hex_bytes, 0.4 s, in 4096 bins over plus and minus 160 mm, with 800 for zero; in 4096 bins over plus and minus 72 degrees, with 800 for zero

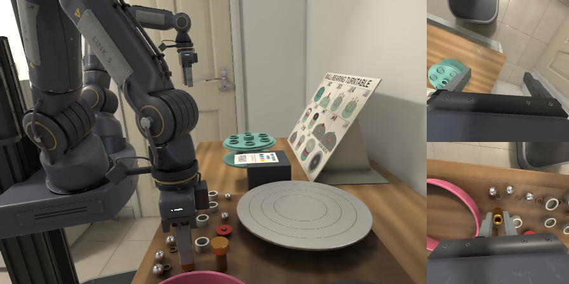R -69 286 372, 0 100 0, -10 0 99, 21. L -106 62 1107, 0 100 0, -20 0 98, 110. Base. Camera 329, -2 28 96, 100 8 0

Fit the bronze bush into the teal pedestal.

6F7A556577FE8037C4FF38007FC7FF800800800000800800800
